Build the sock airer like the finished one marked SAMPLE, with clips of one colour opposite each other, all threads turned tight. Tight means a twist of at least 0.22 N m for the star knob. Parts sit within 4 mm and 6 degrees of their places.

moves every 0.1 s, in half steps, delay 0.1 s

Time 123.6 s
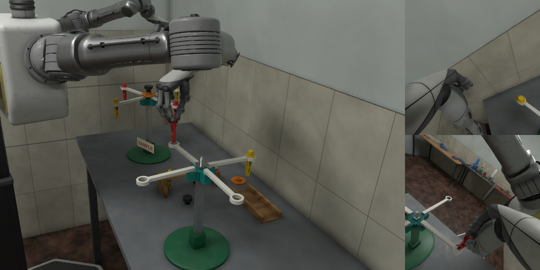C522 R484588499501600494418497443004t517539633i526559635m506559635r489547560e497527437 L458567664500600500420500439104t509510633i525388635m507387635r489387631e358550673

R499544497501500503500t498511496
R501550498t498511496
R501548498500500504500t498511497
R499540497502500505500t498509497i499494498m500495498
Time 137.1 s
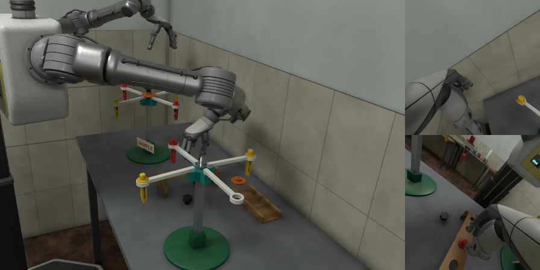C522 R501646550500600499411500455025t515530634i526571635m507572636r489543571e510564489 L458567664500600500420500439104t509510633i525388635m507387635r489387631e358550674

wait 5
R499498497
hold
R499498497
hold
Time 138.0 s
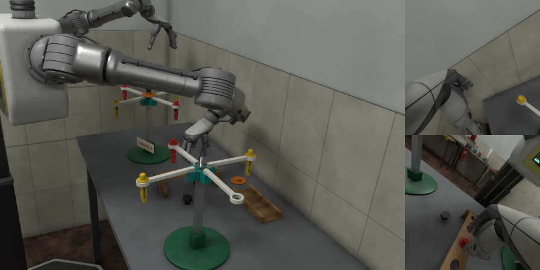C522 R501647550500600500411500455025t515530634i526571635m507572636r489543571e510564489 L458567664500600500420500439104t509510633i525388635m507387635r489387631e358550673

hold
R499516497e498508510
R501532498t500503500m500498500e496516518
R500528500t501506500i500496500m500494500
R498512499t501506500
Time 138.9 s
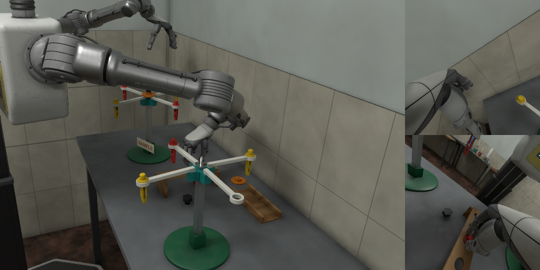C522 R501652550500600500411500455010t516538635i526565636m507562636r489543571e510566491 L458567664500600500420500439104t509510633i525388635m507387635r489387631e358550674

Rt500500499i500495500m500499499
Rt500502499i500499499m500497498
R499484497t501509498i499498499m499496498r500500499
R499456497t502514496i499496498m499494498r500500497
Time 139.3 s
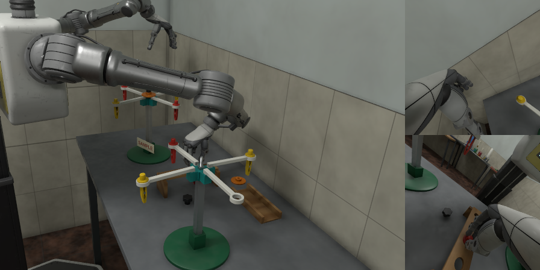C522 R501652550500600500411500455007t516538635i526562635m507560635r489543571e510566491 L458567664500600500420500439104t509510633i525388635m507387635r489387631e358550674

R498422499t501512496
R498394499t501510497i499494498r500500497
R498376495499498502500t501510497i498493498r500500497
R501370487499496502500t501511496i498492497m500495497r500500497
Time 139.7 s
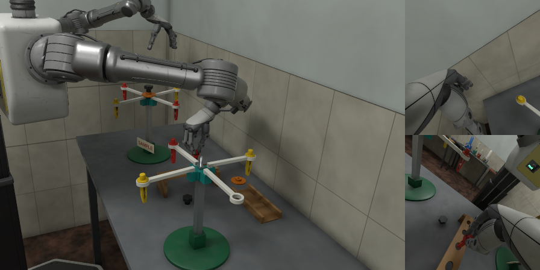C522 R501634550501600500411501455004t517541634i526563636m506559635r489544567e511558487 L458567664500600500420500439104t509510633i525388635m507387635r489387631e358550674

R505370476500492500500t501513495m500494497r500500497
R507374461500486500500t501514495i498491497r500501497
R508386440499478502500t501514495r500501497
R514400418497470501500t501513496m500495498r500501497e490434447
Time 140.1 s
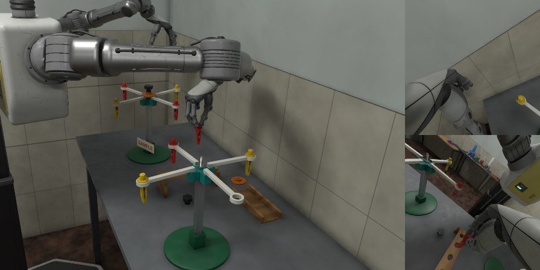C522 R502606544501600501415501447003t517541634i525563636m506558635r489544563e512543480 L458567664500600500420500439104t509510633i525388635m507387635r489387631e358550674

R520420401498462499500t500513496e482420439
R523440385498456499500t500513496r500501499e473416430
R523456376498452499500t500514496r499502499e466426422
R523470371500450500500t500514496
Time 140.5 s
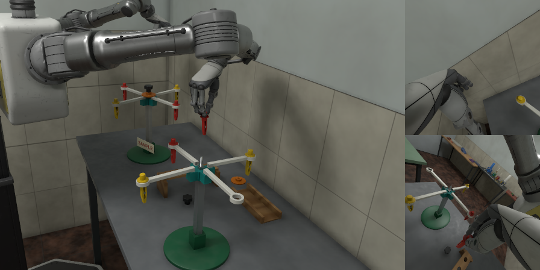C522 R507591522501600502434502425003t517541634i525563636m507559635r489545561e507526465 L458567664500600500420500439104t509510633i525388635m507387635r489387631e358550673

R524474370497450501500t500513495
R526476369497452501500t500513495
R525476371498452499500t500513495
R524476370498450499500t500513495
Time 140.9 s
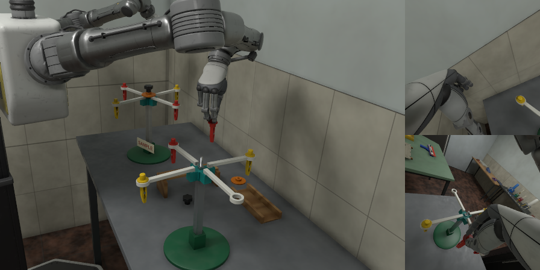C522 R512585494500600503465503406003t517541634i525563636m507559635r488547560e497519443 L458567664500600500420500439104t509510633i525388635m507387635r489387631e358550673

R524476370498450499500t500513495
R525476371499450497500t500513496
R525474371499450497500t500513496
R524474370498450499500t500513496
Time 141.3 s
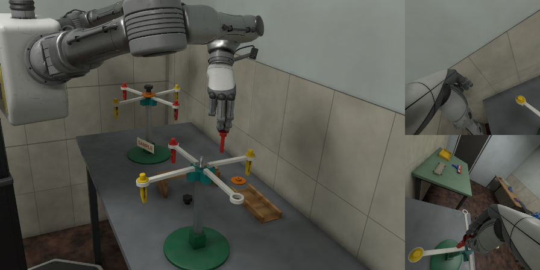C522 R518580466500600504502504400003t517541634i525563636m507559635r488547560e479517419 L458567663500600500420500439104t509510633i525388635m507387635r489387631e358550673

R524476370498450499500t500513495
R524480372499450497500t499513495e390518433
R520494386499456497500t499513496e402524445
R516522410499466497500t499513496
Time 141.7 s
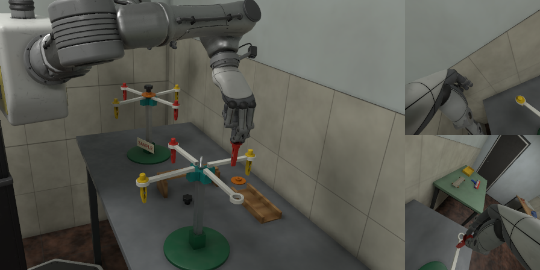C522 R523576439498600504538505407003t517541634i525563636m507559635r488547560e455519402 L458567663500600500420500439104t509510633i525388635m507387635r489387631e358550673

R510540441498478499500t499513496m500495498
R505546471498488499500t499513495
R501536489t499513495
R497518496t499513495
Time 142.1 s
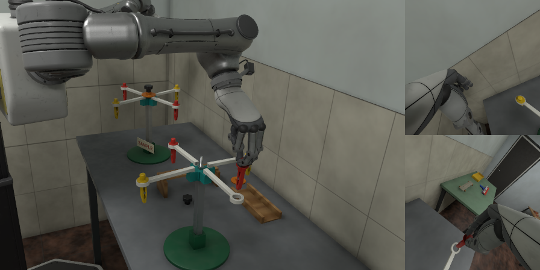C522 R526585428498600504550504414003t517541634i525563636m507559636r488547560e444521397 L458567663500600500420500439104t509510633i525388635m507387635r489387631e359550673

Rt499511496m500496498
Rt498509497i499492497m500498499
Rt498509497
Rt498509497
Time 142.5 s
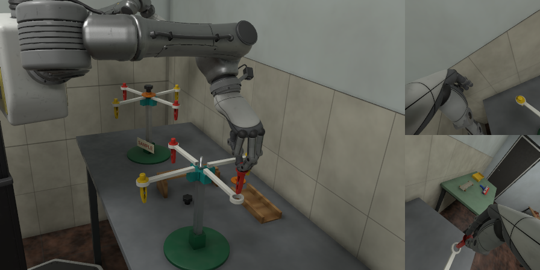C522 R525586428498600503550504414004t517541634i526562635m507559636r488547560e444521397 L458567663500600500420500439104t509510633i525388635m507387635r489387631e358550673

Rt498509497i498493498
Rt498509497
Rt498509497
R495498502t498509497
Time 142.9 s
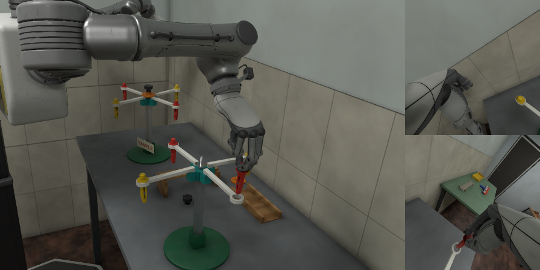C522 R526586428498600503550504414004t517541634i526562636m507559636r488547560e444521397 L458567663500600500420500439104t509510633i525388635m507387635r489387631e359550673

Rt498509497
Rt498509497
R497496501t498509497
Rt498509497
R496498500t498509497
R490506502496496494500t498509497
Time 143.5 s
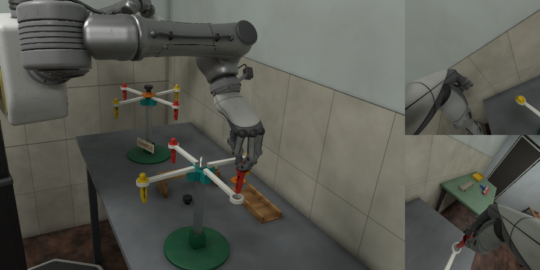C522 R525586428498600503550504414004t517541634i526562636m507559636r488547560e444521397 L458567663500600500420500439104t509510633i525388635m507387635r489387631e359550673

R487514505492492489500t498509497
R489526504493494492500t498509497
R495536502t498509497e512502503
R498544504498500499500t498509497e520504505
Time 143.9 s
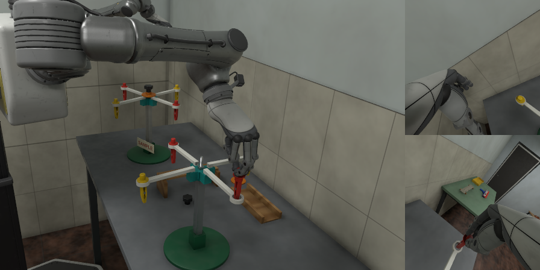C522 R524591429503600499554497416004t517541634i526562636m507559636r488547560e442521397 L458567663500600500420500439104t509510633i525388635m507387635r489387631e358550673

R500548504498500499500t498509497e525502507
R500546504497500501500t498509497i498492497
R498536504496500500500t498508498i499494498
R497522501t499503499i500498499m500499499
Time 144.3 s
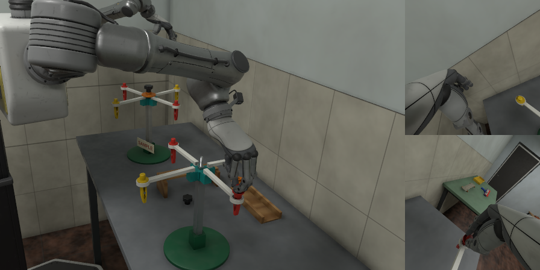C522 R525601430503600497554496416004t517540634i525562636m507559636r488547560e447521398 L458567663500600500420500439104t509510633i525388635m507387635r489387631e359550673

R497510501t500500499i500501500m500501500
Rt500499500
Ri499501500m500501500
Rt500499500i500501500m500502500
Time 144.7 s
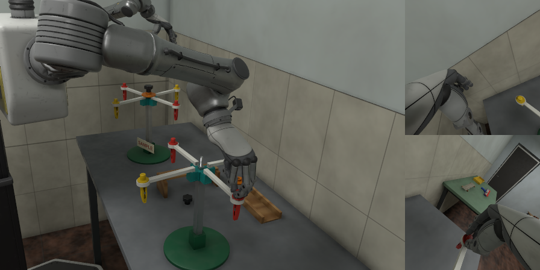C522 R525604430503600496554495416007t517539634i526564636m507560636r488547560e449521399 L458567663500600500420500439104t509510633i525388635m507387635r489387631e358550673

Rt500497500i500503500m500504500
Rt499494500i500506500m500510500r500499503
Rt499493500i500506500m500509500r501497506
Ri500503500r501497507
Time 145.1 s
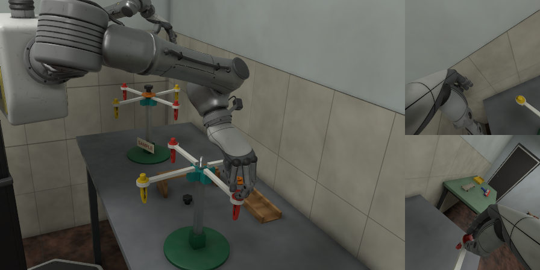C522 R525604430503600496554495416017t516534634i526569636m507567635r489546562e449521399 L458567663500600500420500439104t509510633i525388635m507387635r489387631e358550673

Rr500498507
R497494501
R496478500r500500503
R495464502
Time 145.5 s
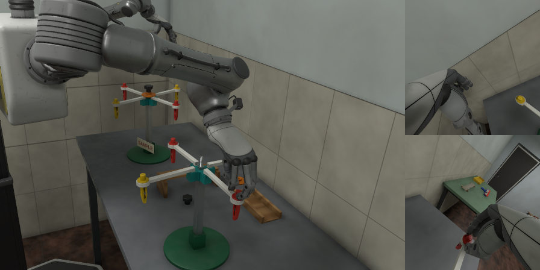C522 R525603430503600496554495416023t515531634i526571636m507571635r489543570e449521399 L458567663500600500420500439104t509510633i525388635m507387635r489387631e358550673

R495472502
R497486501
hold
hold
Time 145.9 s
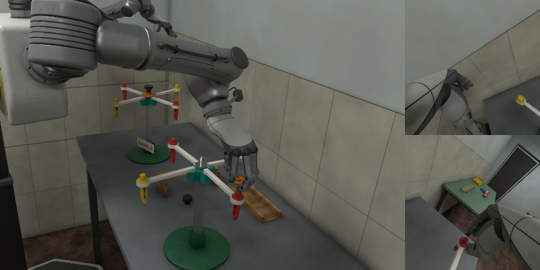C522 R525598430503600496554495416023t515531634i526571636m507571635r489543571e447520398 L458567663500600500420500439104t509510633i525388635m507387635r489387631e358550673

hold
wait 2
Rt499496501i499506501m500496497
Rt497484503i497520503m499483484
Rt495470501i495532501m499476464
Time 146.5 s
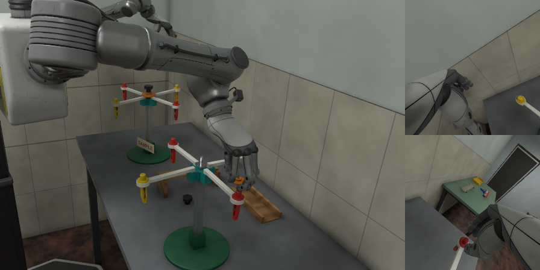C522 R525598430503600496554495416027t515528635i525575637m507567633r489543571e447520398 L458567663500600500420500439104t509510633i525388635m507387635r489387631e358550673

Rt495466498i493532497m500482458
Rt497476496i494520495m501494468
Ri496509497
Rm500500494
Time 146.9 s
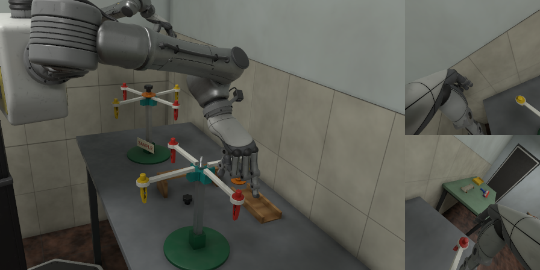C522 R525598430503600496554495416069t509493634i517609635m506546586r489543571e447520398 L458567663500600500420500439104t509510633i525388635m507387635r489387631e358550673

Rm500501496
R496494503t501504501i500498501
R498474510500498500500t501508501i500494501
R499452526500496500500t502510501i500491501e504504500
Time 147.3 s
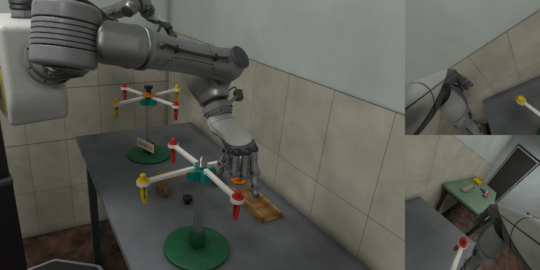C522 R525598430503600496554495416069t509493634i517609635m506547581r489543571e447520398 L458567663500600500420500439104t509510633i525388635m507387635r489387631e358550673

R504452562500492500500t502510500i500491500e533502513
R510466595500488500500t502510499i500491500e564494528
R516488618500486500500t502510495i500490496e591490547
R518506627502484501500t502510492i499490493
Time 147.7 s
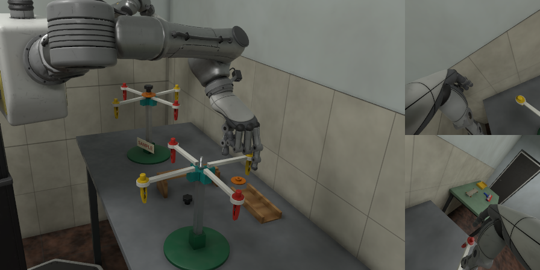C522 R527589449504600497561495421045t512509633i517594635m506547581r489543571e459520404 L458567663500600500420500439104t509510633i525388635m507387635r489387631e359550673

R515516628501482503500t503509490i500490490
R513516628502482501500t502509493i500491492
R511516627502484501500t502509496i501491495
R512518625502484501500t500502501i500500501
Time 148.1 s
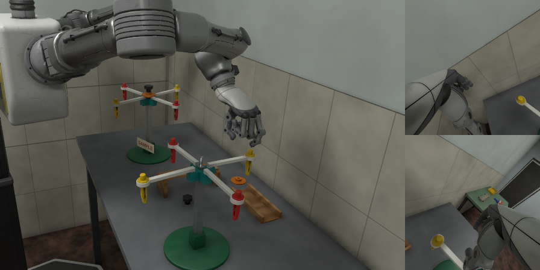C522 R531593474503600497569496428028t515520623i517582624m506547581r489543571e475518415 L459567664500600500420500439104t509510633i525388635m507387635r489387631e359550673

R515518628502482501500t499500501i500497498m500500498r500500499e585496602
R517518629502482501500t499495501i500496499m500500499r500500501e577500604
R516518627502484501500t500500498i500498499r500500501e567502607
R513520628502484501500t500502498i500498500m500500501
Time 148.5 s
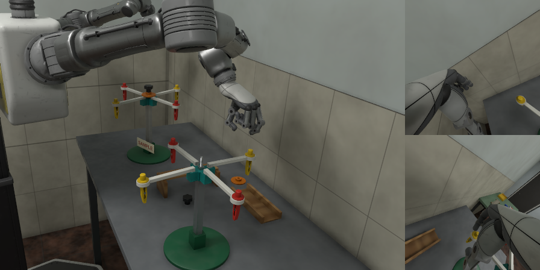C522 R535598505501600498579498439027t514519623i517577623m506547579r489543572e497518443 L458567664500600500420500439104t509510633i525388635m507387635r489387631e358550673

R514520626503482499500t501504499
R513528623503482499500t501504500i500498500
R513542619502484501500t500501500
R514556612502484501500t500504499i501495499m500500499r500500499
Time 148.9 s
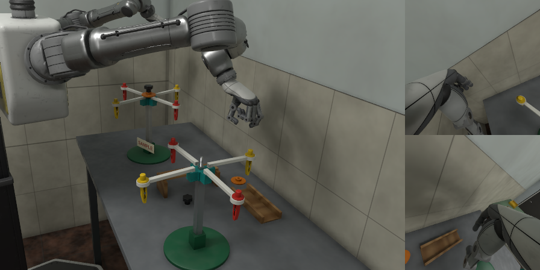C522 R538604529501600498585498448022t515523622i517576623m506547580r489543572e505520461 L458567664500600500420500439104t509510633i525388635m507387635r489387631e358550673

R513572603503486499500t500501500i500499500m501500500
R512586592504488500500t500502500i500499500
R511600576503490499500i499502501m500500501e511562589
R508610559503490499500i500502500r500500501
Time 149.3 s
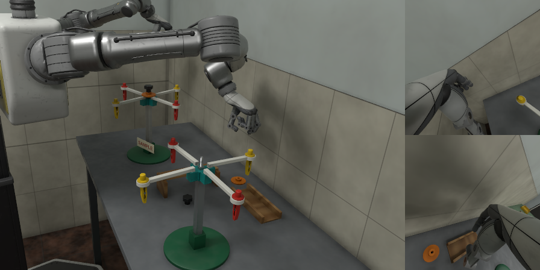C522 R541621552500600499590500456019t516525622i517574623m507547580r489543571e511531483 L458567664500600500420500439104t509510633i525388635m507387635r489387631e358550674

R506618545503492499500
R506622529
R503620517503498499500
R503612508
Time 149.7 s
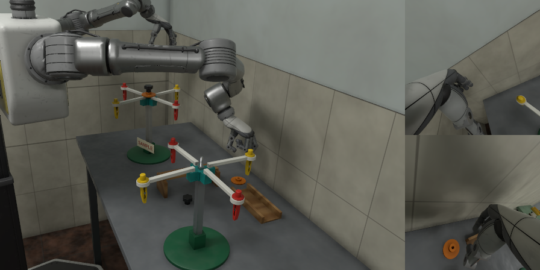C522 R543647562499600499592500460020t516526622i517576623m507547580r489543572e511546498 L458567664500600500420500439104t509510633i525388635m507387635r489387631e358550674

R502586501501498498500
R500558496
R501528494
hold
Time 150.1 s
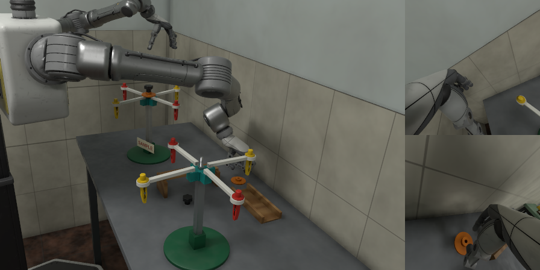C522 R543664563499600499592500461020t516526622i517576623m507547580r489543572e509560504 L458567664500600500420500439104t509510633i525388635m507387635r489387631e358550674

hold
R499498497
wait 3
R499498497
R500498496
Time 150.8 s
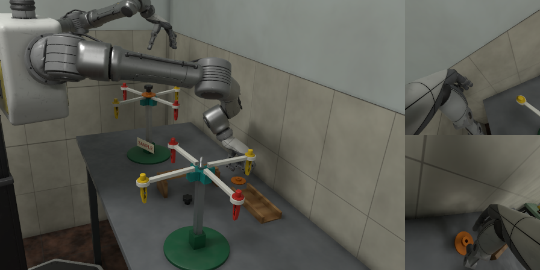C522 R543664562500600500592500461020t516526622i517576623m507547580r489543572e509560504 L458567664500600500420500439104t509510633i525388635m507387635r489387631e358550673

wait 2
R499498497
hold
R499502497
R498514499
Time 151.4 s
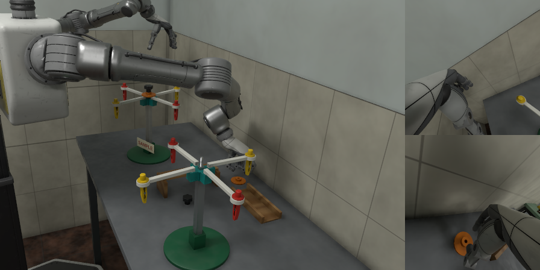C522 R543664562500600500592500461020t516526622i517576623m507547580r489543572e509560504 L458567664500600500420500439104t509510633i525388635m507387635r489387631e358550674

R498528499
R498534499
R498532499501500498500t500501500i500499500
R501520498t501505500i500496500
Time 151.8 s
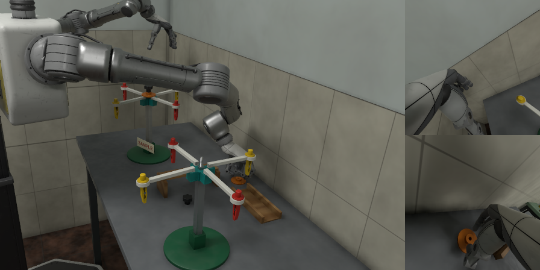C522 R543671562500600500592500461020t516526622i517576623m507547580r489543572e508564505 L458567664500600500420500439104t509510633i525388635m507387635r489387631e358550674

R498510499i500496500
Rt501505500i501496500
Rt501504500i501496501
Rt500499500i500496501
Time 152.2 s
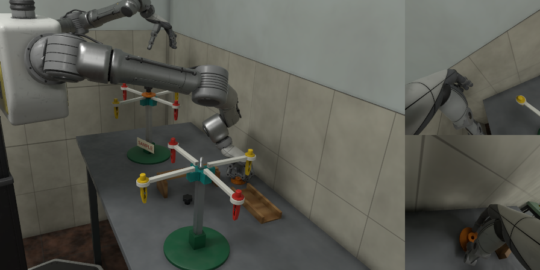C522 R543672562501600500592499461013t516531622i518572623m507547580r489543572e508566506 L458567664500600500420500439104t509510633i525388635m507387635r489387631e358550674

Rt500499500i500496500
Ri500495500
R498498499i501495500
R496494498
R498486499i501495500
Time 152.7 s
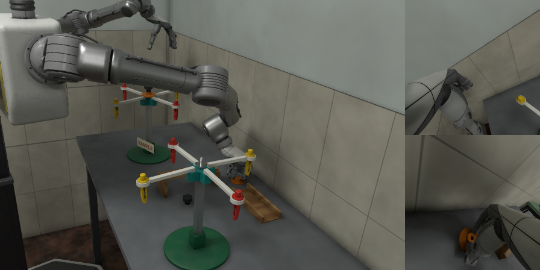C522 R543672562501600500592499461012t516529622i519567624m507547580r489543572e508566506 L458567664500600500420500439104t509510633i525388635m507387635r489387631e358550673

R499478497t500503499i500498499m500500499r500500499
R497470496t500506499i500496498m500500497r500500497
R497458492500502500500m500500496
R490428475501508503500t501506499i501495498r500500497
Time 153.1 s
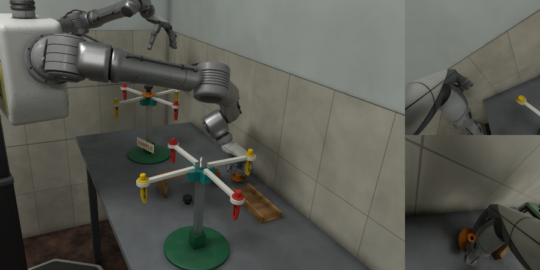C522 R543667562501600500592499461010t516530622i518566624m507547578r489543570e508563505 L458567664500600500420500439104t509510633i525388635m507387635r489387631e358550674

R481406451500516504500m500500497r500500497
R473404426502526505500m500500497r500500497
R464412406502532505500t500505499m500500497r500500497
R460420397502534505500m500500497r500501497
